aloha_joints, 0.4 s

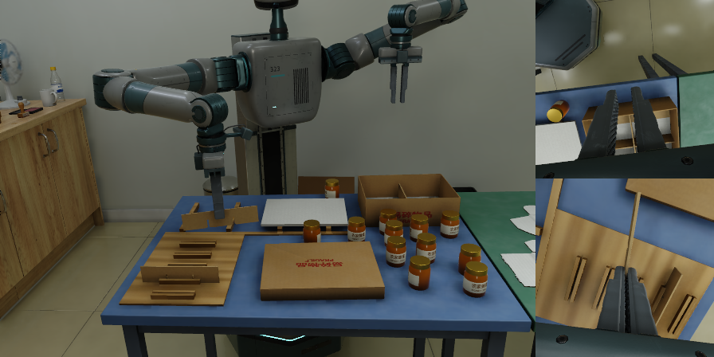R joints 98 64 -102 100 -88 84 -36, 579 -442 134, 0 0 -100, 95 -31 0, 2. L joints 135 57 -113 137 -62 85 -135, 384 266 301, -1 0 -100, 49 87 -1, 18. Torso joints 674. Base. Camera 1588 -747 603, -86 38 -35, 42 91 -5
[2.358, 0.997, -1.966, 2.395, -1.080, 1.476, -2.363, 0.14, 1.703, 1.120, -1.777, 1.750, -1.527, 1.470, -0.635, 0.01, 0.674, 0.000, 0.000, 0.000]

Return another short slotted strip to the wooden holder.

[2.360, 0.996, -1.965, 2.391, -1.077, 1.479, -2.365, 0.14, 1.659, 1.209, -1.839, 1.597, -1.550, 1.383, -0.667, 0.00, 0.673, 0.000, 0.000, 0.000]
